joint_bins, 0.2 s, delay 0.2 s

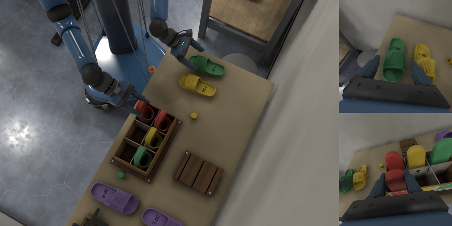R joints -17 6 96 -143 55 -41, 570 48 159, 52 67 -53, 77 -63 -5, 48. L joints -13 -26 110 128 71 83, 358 320 58, 42 66 -62, 85 -53 0, 84. Torso joints 745. Base. Camera 1005 60 1367, -31 7 -95, 21 98 0

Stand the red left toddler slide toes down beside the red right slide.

128 128 127 128 126 128 168 136 132 118 127 118 128 227 128 128 128 128
